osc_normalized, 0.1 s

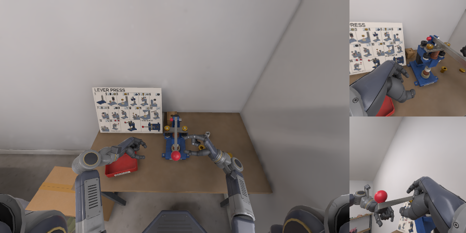R 397 -51 241, 3 100 -4, 59 2 81, 29, tips 15 16 125, 15 77 126, 6 43 74, -10 40 66, -21 39 60. L 401 148 171, 0 -64 -77, -100 1 0, 23, tips 15 -20 124, 15 -73 125, 6 -43 74, -10 -40 66, -22 -39 60. Base. Head 0 49. Camera 110 0 752, 66 0 -75, 0 -100 0

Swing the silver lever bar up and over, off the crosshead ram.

[0.001, 0.003, 0.001, 0.016, -0.016, 0.004, 0.39, 0.000, 0.000, 0.000, 0.000, 0.000, 0.000, 0.000, 0.000, 0.000, 0.000, 0.000, 0.000, 0.000, 0.000, 0.000, 0.000, 0.000, 0.000, 0.000, 0.000, 0.000, 0.52, 0.000, 0.000, 0.000, 0.000, 0.000, 0.000, 0.000, 0.000, 0.000, 0.000, 0.000, 0.000, 0.000, 0.000, 0.000, 0.000, 0.000, 0.000, 0.000, 0.000]
